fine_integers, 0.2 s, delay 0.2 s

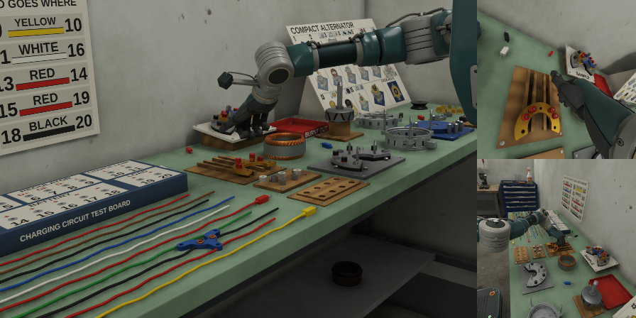R 660 -129 47, 0 0 -100, 90 -44 0, 0, tips 64 96 80, 22 59 88, 5 60 93, -12 56 88, -29 52 76. Base. Camera -178 815 368, 66 -71 -27, -74 -67 -4
66010,-12851,4748,-26678,-16556,65,0,6420,9561,7954,2231,5865,8814,501,5978,9270,-1240,5568,8789,-2920,5169,7577,0,0,0

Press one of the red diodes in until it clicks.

65850,-12668,4179,-26446,-16901,104,0,6373,9601,7954,2239,4910,7061,502,4934,7339,-1238,4630,6838,-2944,4497,6077,3,3,0
